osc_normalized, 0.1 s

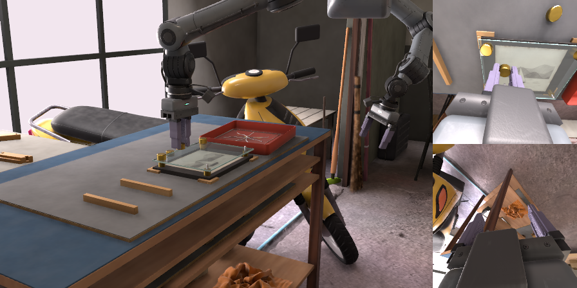R -67 -121 832, 30 0 -95, -73 65 -23, 94. L 382 567 942, 0 0 -100, -28 -96 0, 24. Base. Camera -167 1670 1260, 36 -90 -25, -93 -37 0

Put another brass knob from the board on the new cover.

[0.000, 0.000, 0.000, 0.000, 0.000, 0.000, -1.00, -0.100, 0.055, -0.003, -0.009, -0.004, 0.340, 0.97, 0.000, 0.000, 0.000]
